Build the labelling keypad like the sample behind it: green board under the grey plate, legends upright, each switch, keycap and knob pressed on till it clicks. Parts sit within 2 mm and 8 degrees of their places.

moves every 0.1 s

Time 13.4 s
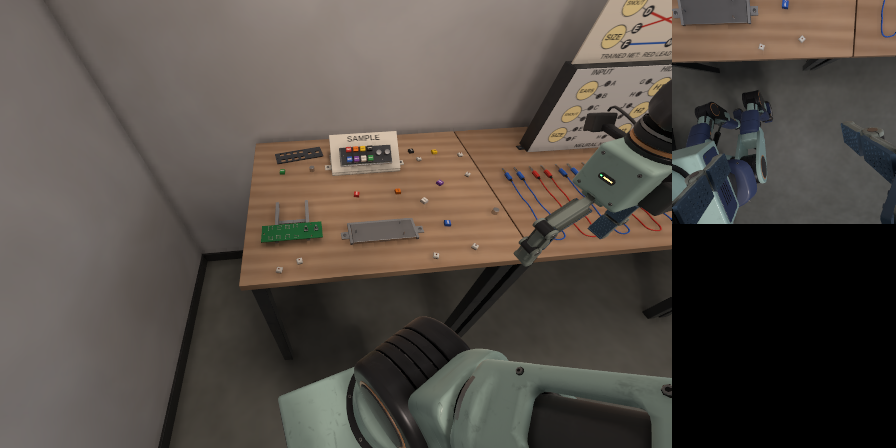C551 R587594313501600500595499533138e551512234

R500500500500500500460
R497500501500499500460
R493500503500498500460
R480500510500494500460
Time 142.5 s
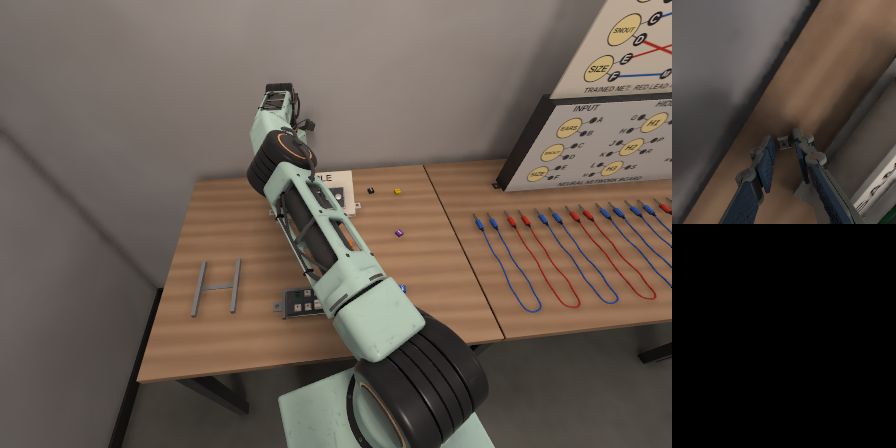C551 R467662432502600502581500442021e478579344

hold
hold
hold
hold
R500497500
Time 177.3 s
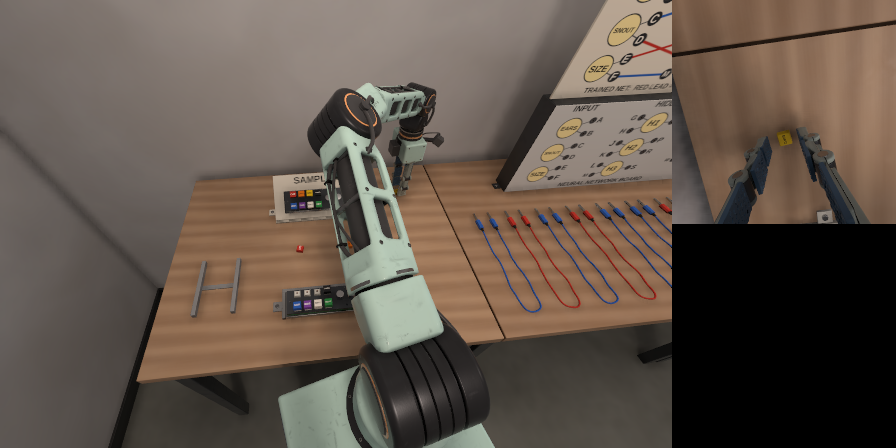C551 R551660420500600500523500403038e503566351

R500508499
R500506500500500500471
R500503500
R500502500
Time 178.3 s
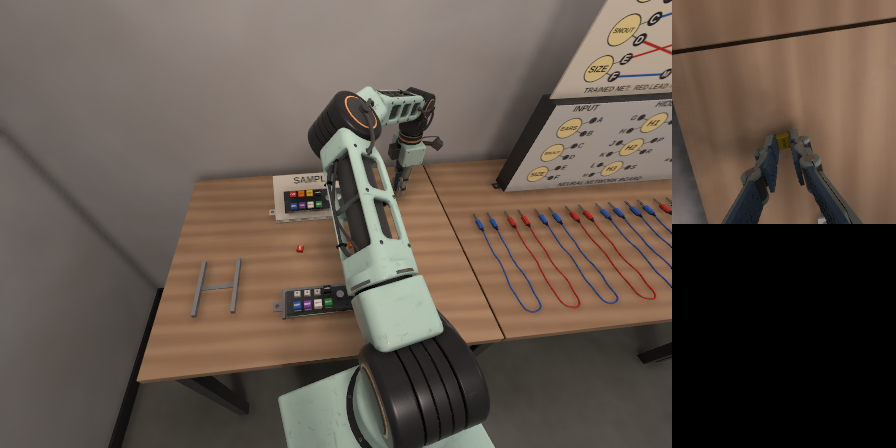C551 R551662420500600500523500403017e503567351

R498491498500498500500
R493479490500490500500
R487469480500481500500
R478469467500470500500e474460475
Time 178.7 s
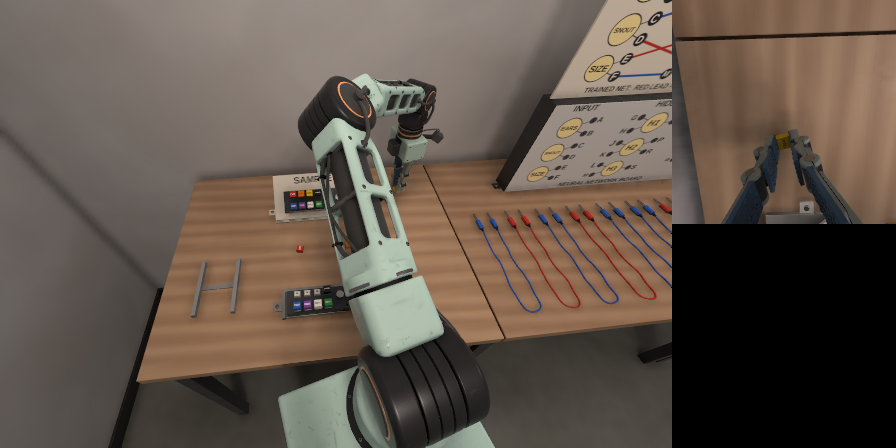C551 R548654416500600501538501407017e499558347

R470476456499459500500e470456467
R466486451499454500500e473457463
R465494448498452500500
R465500448498451499500
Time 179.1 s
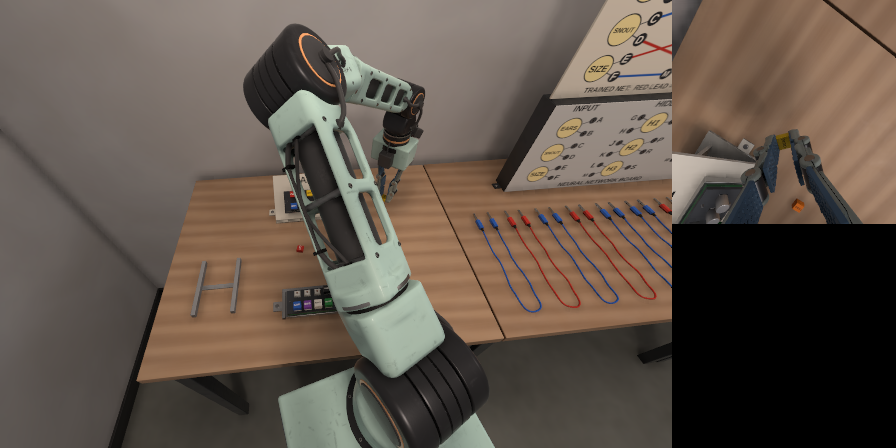C551 R534646396500600501587501451017e487538331

R464500448499451499500
R463500447499450500500e498464457
R465500447498450500500e503468458
R465501448498451500500e508470459
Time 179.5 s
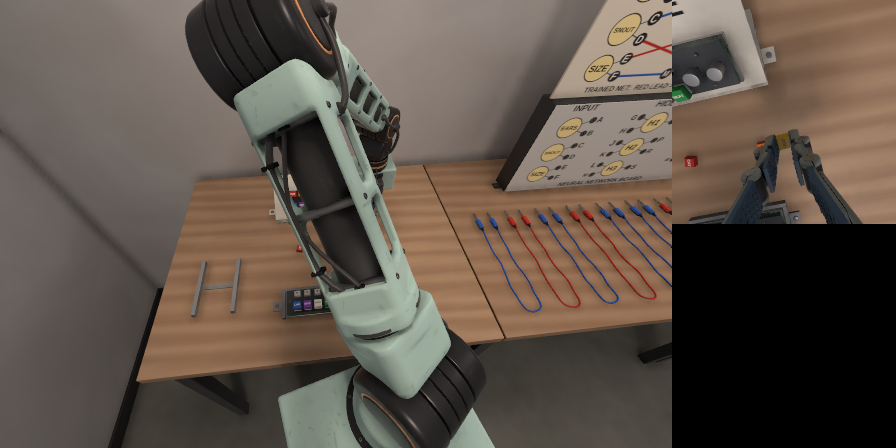C551 R518646373500600501597500524017e486521312

R464500447499450500500e512471458
R465500448499451500500e515475460
R466500449499452500500e518478463
R467500451499453500500e519482466
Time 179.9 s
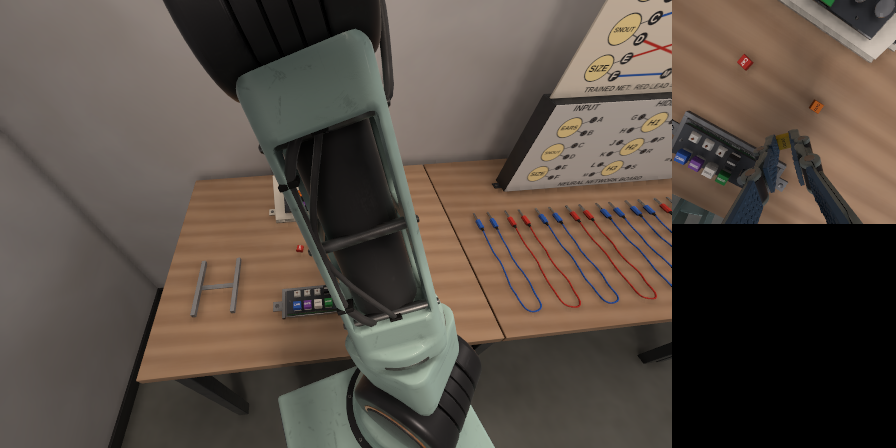C551 R502646350500600501554499584017e493509293

R469501454499456500500e518486472
R474504461499463500500e512492481
R479508469499471501500e504496490
R486512480499482501500e497500500
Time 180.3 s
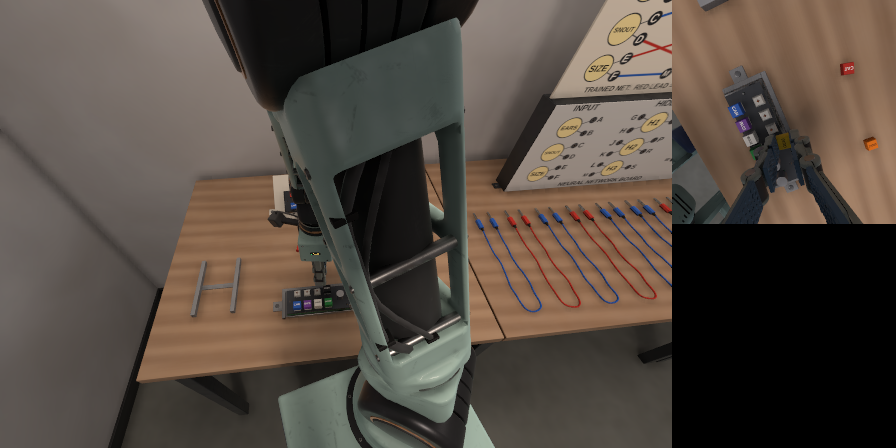C551 R490648333500600500499500600017e497505284

R493513489500490500500
R498509496500496500500
R499505499
hold
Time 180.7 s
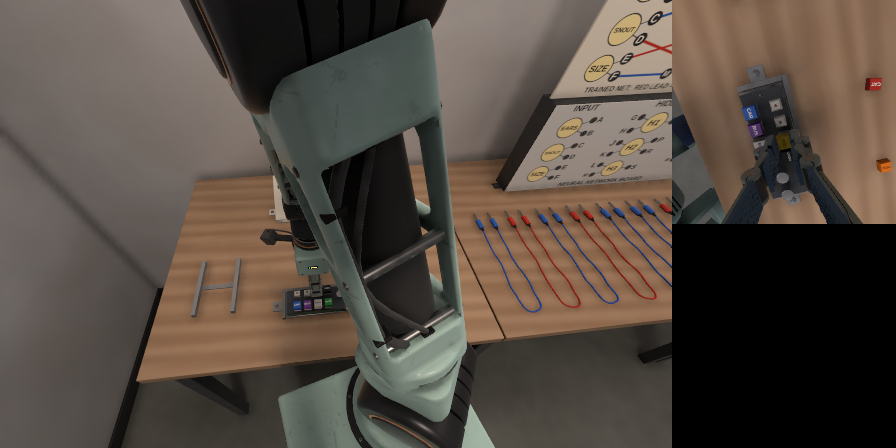C551 R488653330500600500489500599017e495507286

hold
hold
R501500501500499500500
R501501501
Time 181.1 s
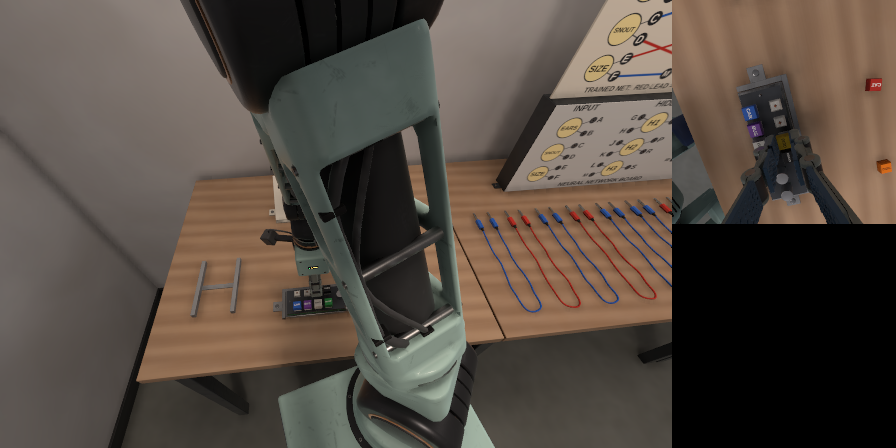C551 R488653330500600500489500599017e495507286

R501503500
R501505500
R500506500
R500506500
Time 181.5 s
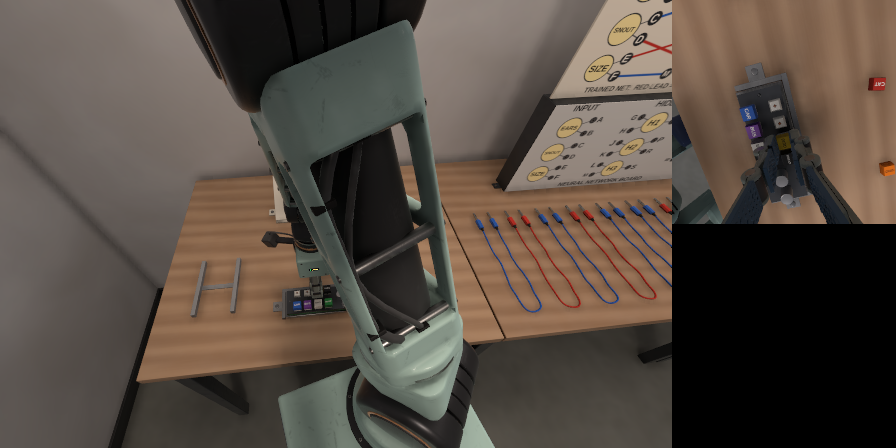C551 R488655330500600500489500599017e494507288

R500506500
R500508500
R500508500
hold
R500506500
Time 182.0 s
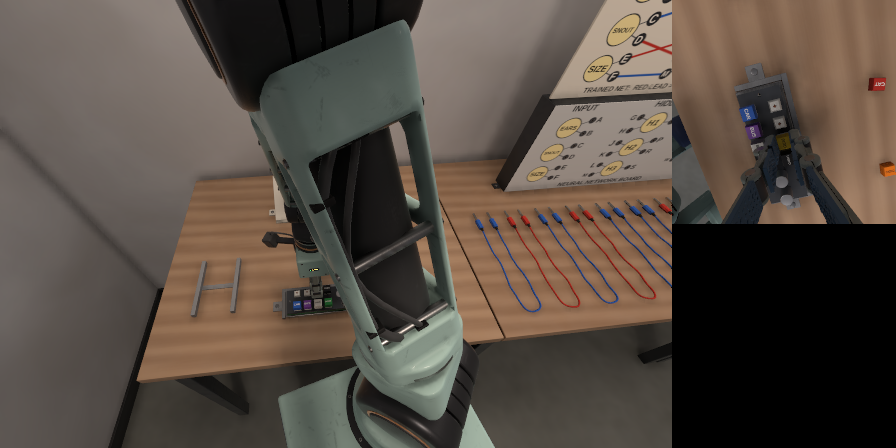C551 R488655330500600500489500599017e493508289

R500503500500500500510
R500502500500500500505
R500501500
hold
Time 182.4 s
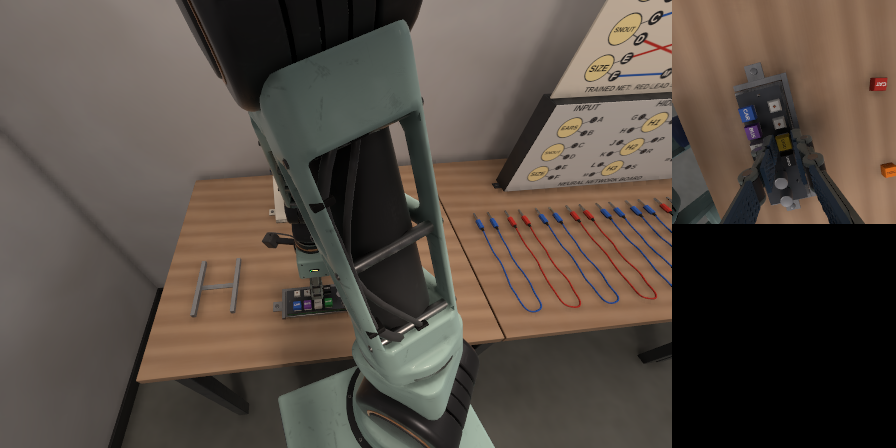C551 R488655330500600500489500599022e494508288

hold
hold
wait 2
R500495500
R500490500
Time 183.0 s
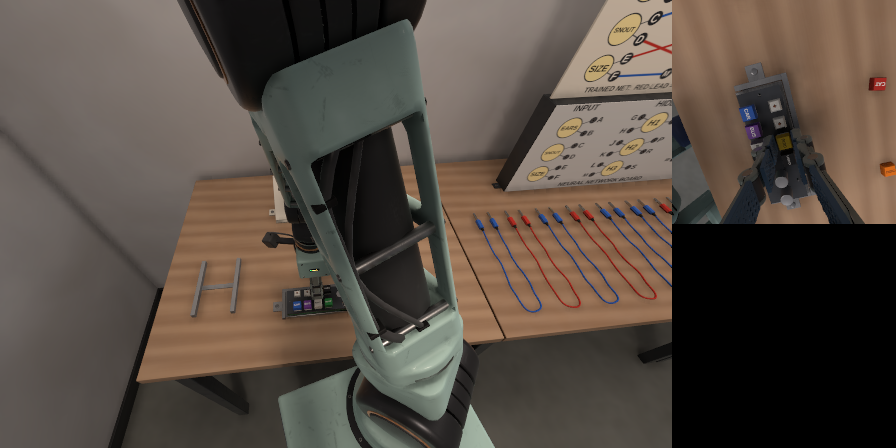C551 R488654330500600500489500599022e494507287

R501487502500502500500
R503488506500507500516
R507493515500517500500
R512498523499527500500
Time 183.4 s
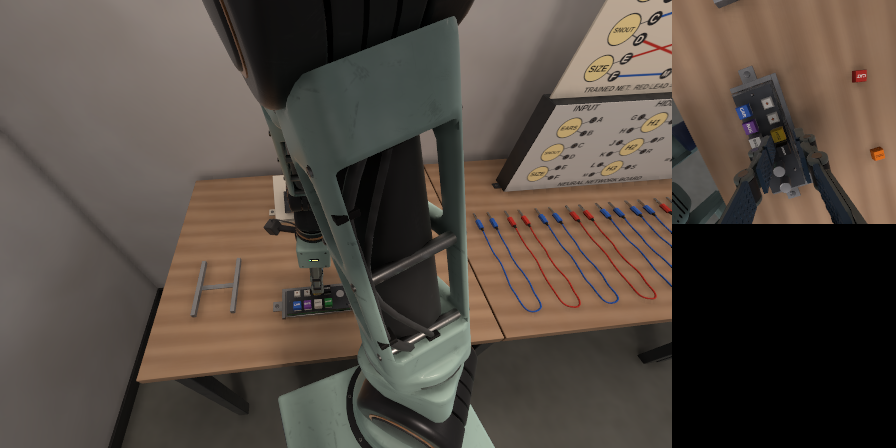C551 R490649333500600500502500600034e497506285

R516500532499538500500e483510516
R519500538500545500500e478513520
R520501540500547500500
R521501540500547499500
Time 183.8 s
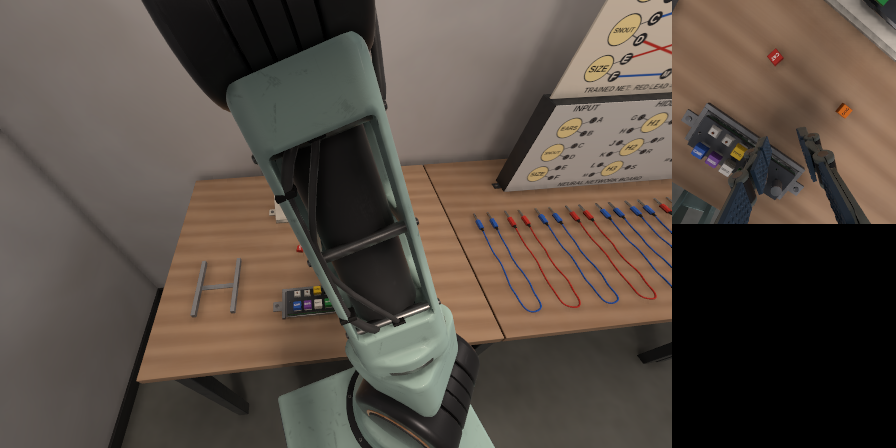C551 R498650349499600499561501579038e489511294

R520501539501546499500
R518502536501543500500e481520524
R516507530501536500500
R512513523500527500500
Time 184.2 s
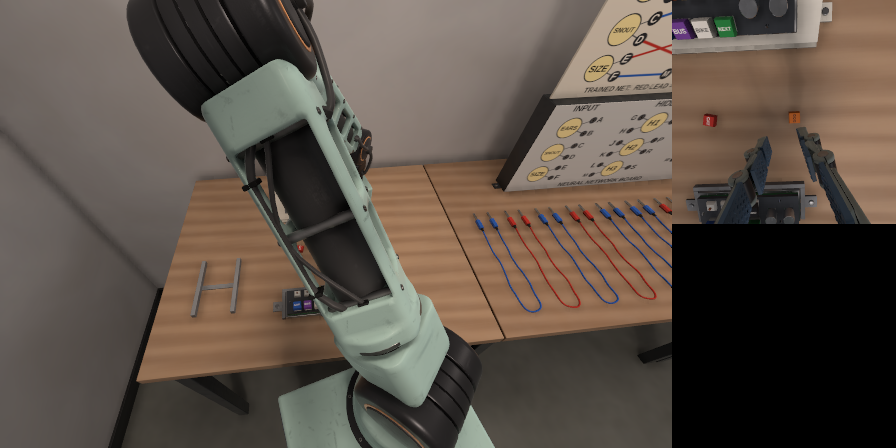C551 R506651364500600500596501526038e481520306

R507515515501517500500
R504514507501509500500
R502509502
R500504501
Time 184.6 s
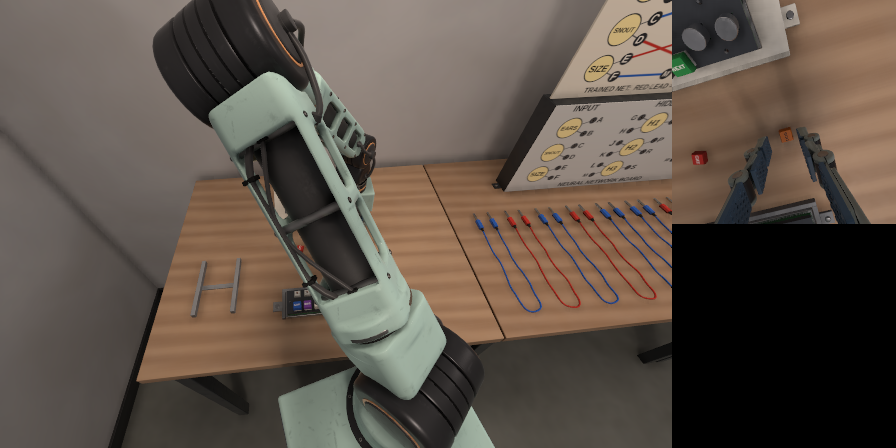C551 R509657368499600500600501509038e479525312

hold
hold
hold
R501503500
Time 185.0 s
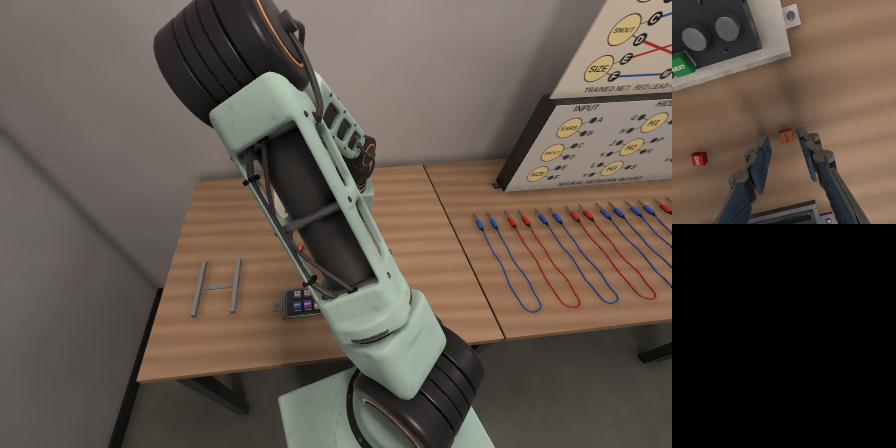C551 R508657368499600500600501509038e479525312

R502506500500500499500
R503508500
R502508500
R501507500
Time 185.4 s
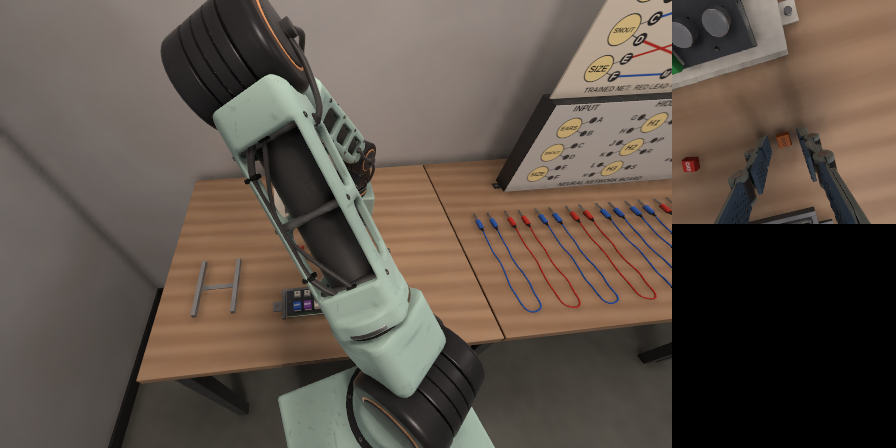C551 R509661368500600500600500509038e479527314

R500505500500500500471
R500503500
R500502500
hold
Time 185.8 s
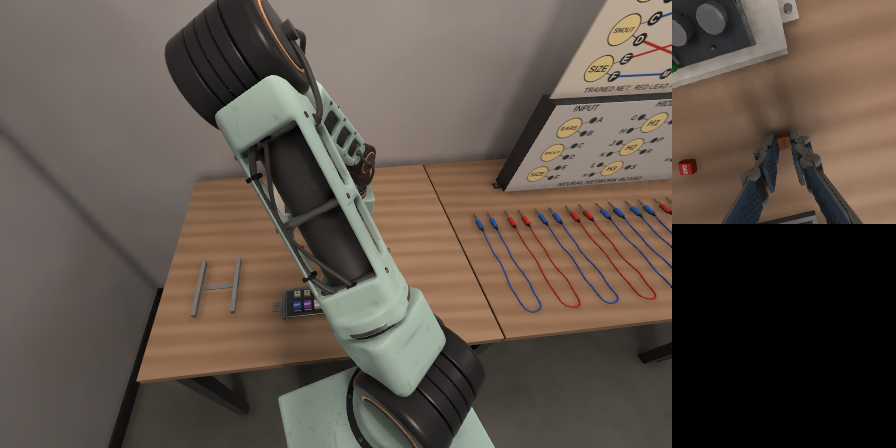C551 R509662368500600500600500509017e479528316

hold
R500496499
R499490497500502500500
R494480491500510500500
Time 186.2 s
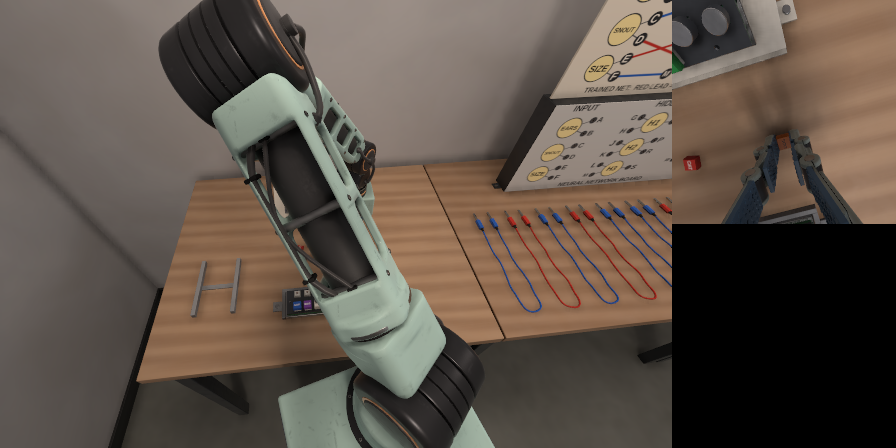C551 R509659367500600500600500506017e479527314

R489472483500519500500e490486468
R481474472499531500500e483488459
R475483464499542500500e479492455
R472492459499548499500e477497454
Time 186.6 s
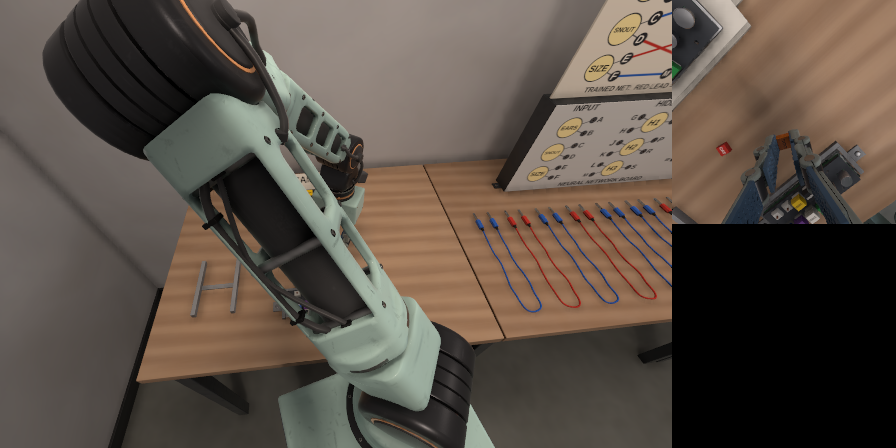C551 R500649354500600501589500454017e473521296

R472498457499549500500e476502454
R473501458499547500500e476506454
R474501460499546500500e479509454
R478501467499539500500e483509460
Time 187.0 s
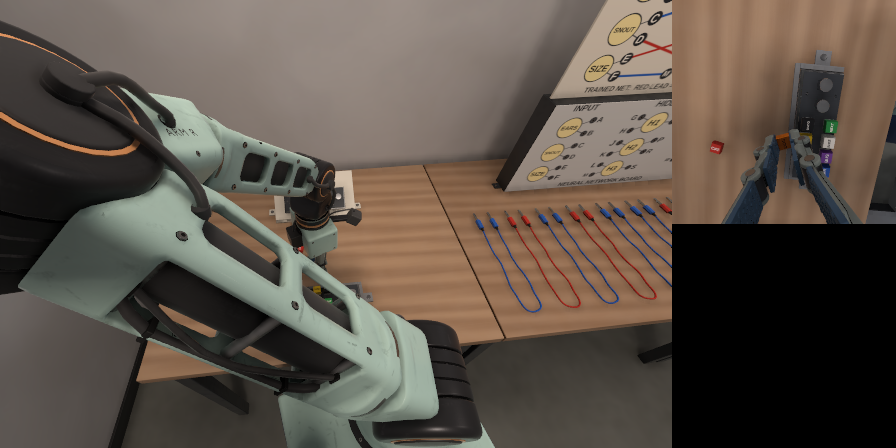C551 R488649336501600500538500407017e463523275

R482502473499531500500e487509468
R488506482499521500500e491508482
R493510490499512501500e493507494
R498509496500505501500e496505502
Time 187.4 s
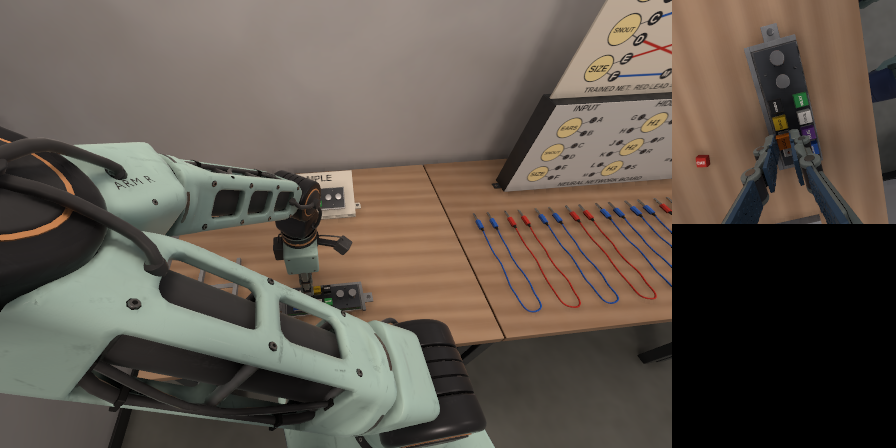C551 R483652329500600500511500401017e458526266

R500505499500502500500e498502503
R500502500
hold
hold
R500501500500499500500
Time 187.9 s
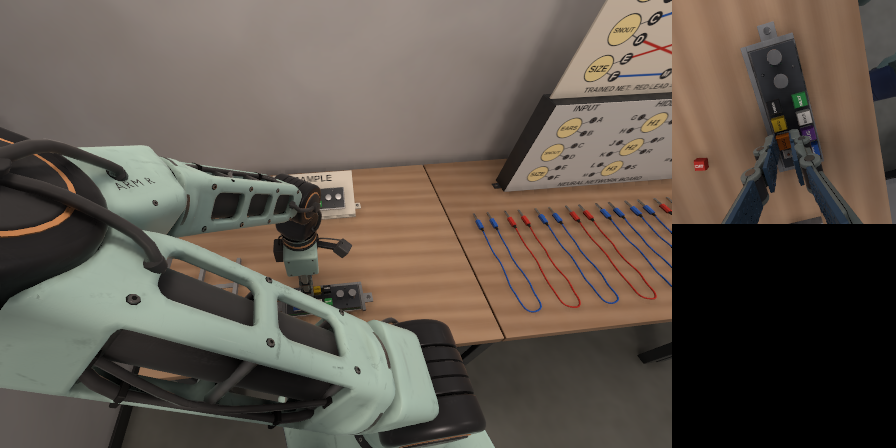C551 R483653329500600500510500400017e457527266

R499502500500498500500
R499503500
R500504501
R500506501
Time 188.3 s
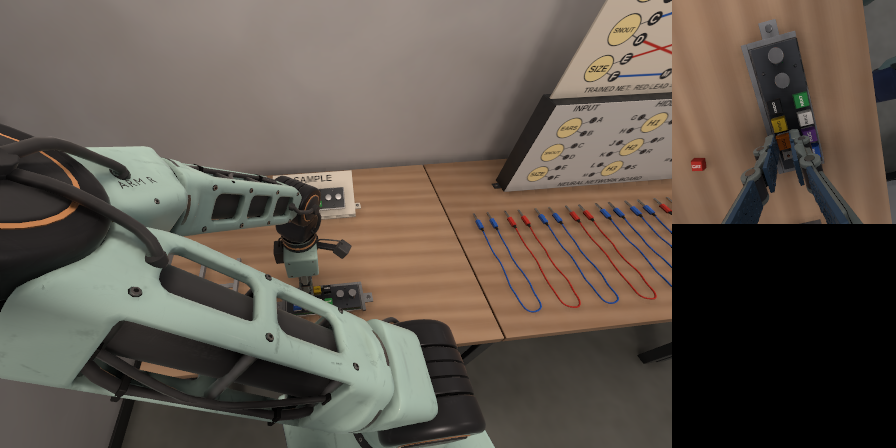C551 R483654330500600500511500401017e457527268

R500506500
R500506500
R500508500
R500508500500500500500
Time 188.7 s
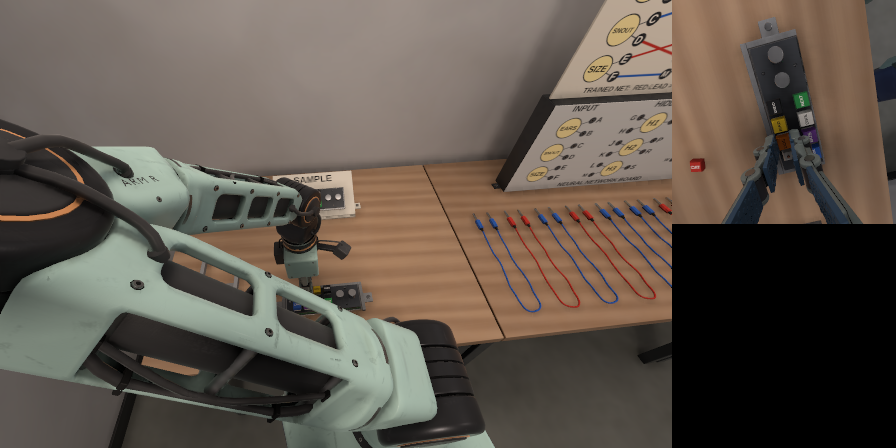C551 R482655330500600500511500401017e456528269

hold
R500506500
R500503500500500500510
R500502500500500500505
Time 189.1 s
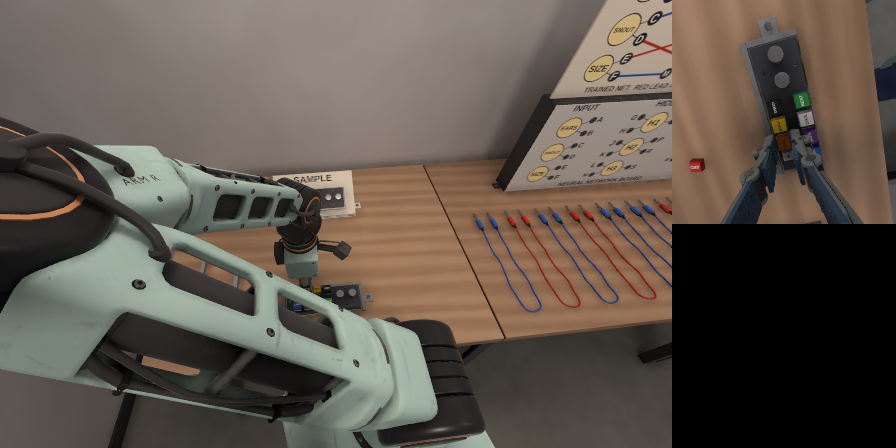C551 R482655330500600500512500401023e457527268

hold
hold
R500499500
hold
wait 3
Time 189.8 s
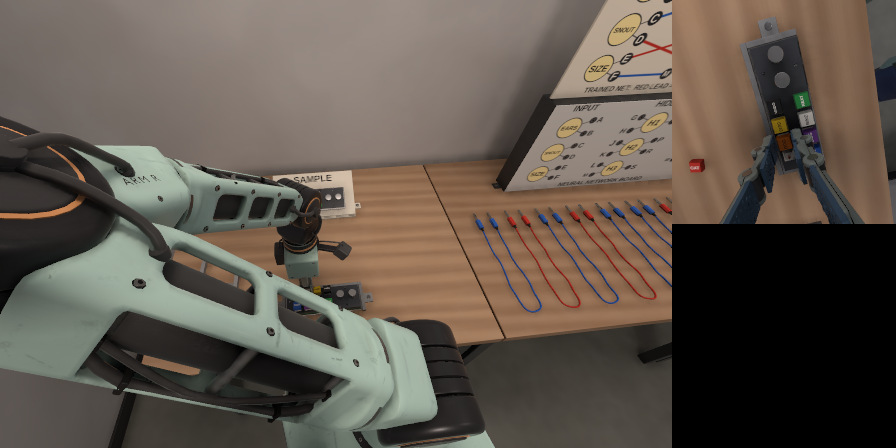C551 R482655330500600500511500401022e457527269

R500495500
R500490501500499500500
R499488504500495500500
R498488510500489500516
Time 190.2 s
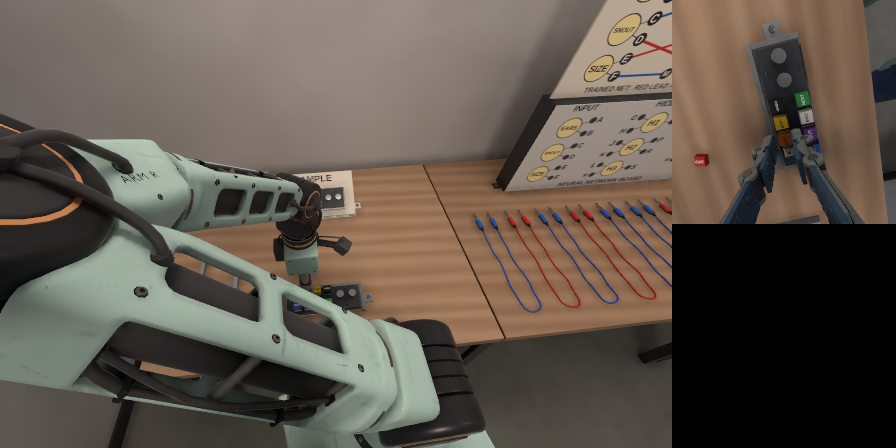C551 R482651330500600500515500401022e458526267

R496493521500478500500
R493498532500466500500e502500527
R491500540500458500500e502502533
R491500542500454500500e505502536
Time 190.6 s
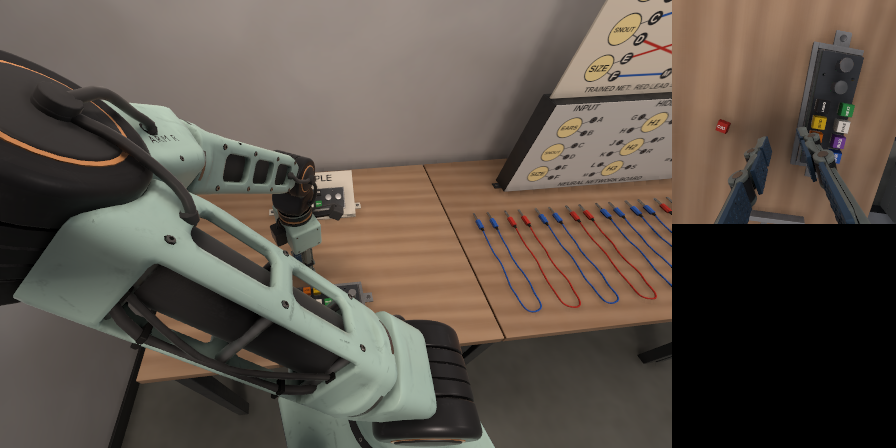C551 R480649343500600499558499419038e460525277

R491500542501454500500e506502536
R491502539501458501500e506503533
R493507532501465501500e504506529
R495513526501472501500
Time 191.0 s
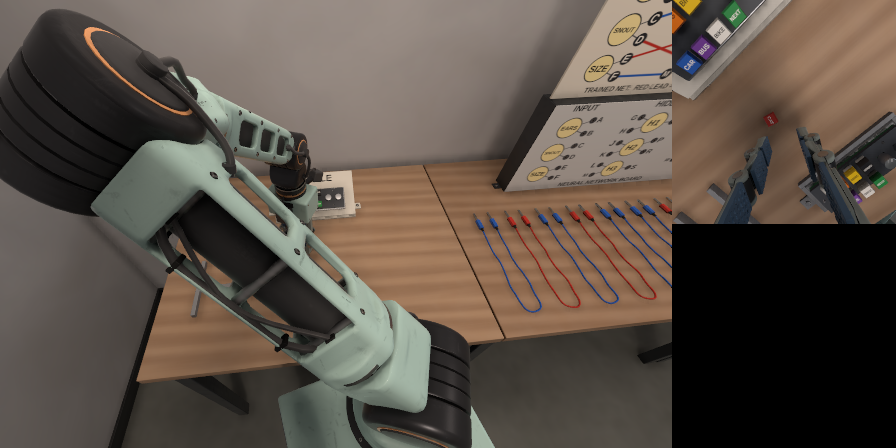C551 R476651360500600499595499470038e462527292

R496515516501483500500
R498513508501491500500
R499509503
R500505501
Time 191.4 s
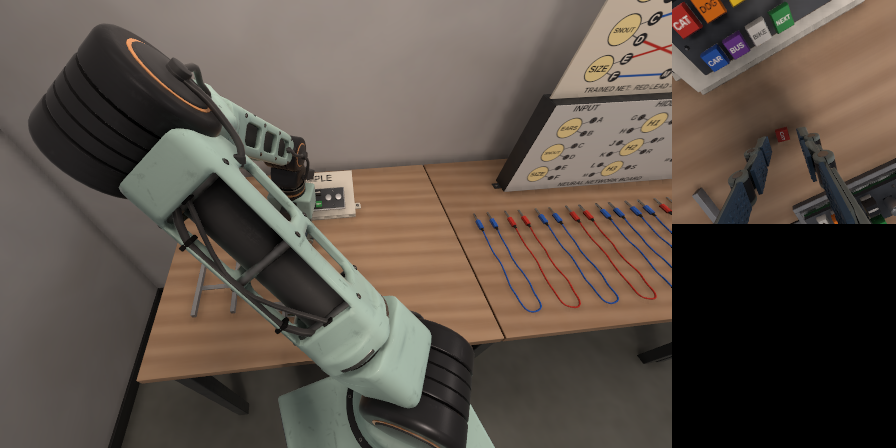C551 R476657365500600500599499487038e462531299

hold
hold
hold
R500502501500499500500
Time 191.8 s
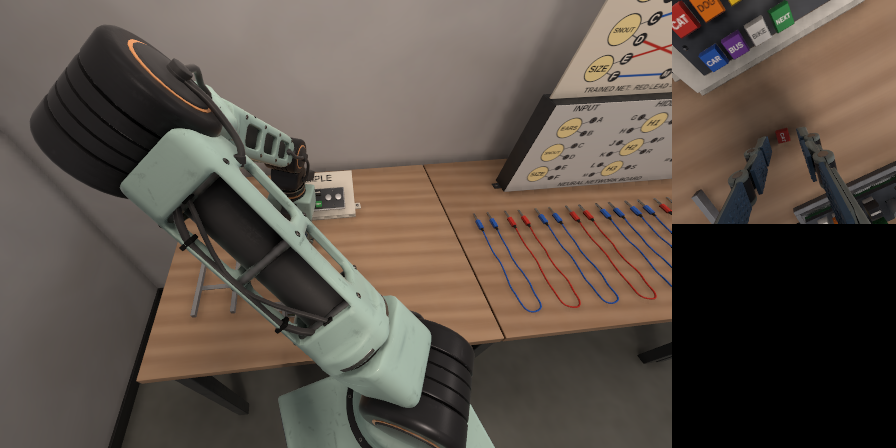C551 R475657365500600500599500487038e462531299

R499505501
R500507501
R500508501
R500507500
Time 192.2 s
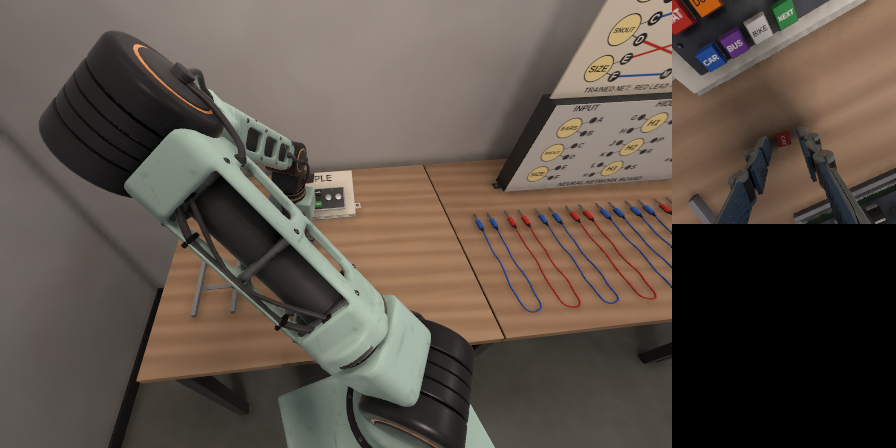C551 R475660365500600500599500488038e461532300

R500506500500500500471
hold
R500502500
hold
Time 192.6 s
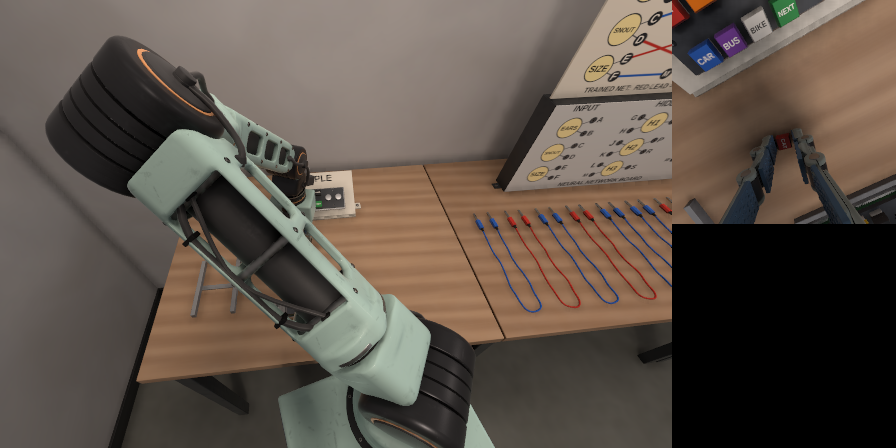C551 R475662365500600500599500488018e461533301

hold
hold
hold
R500496500
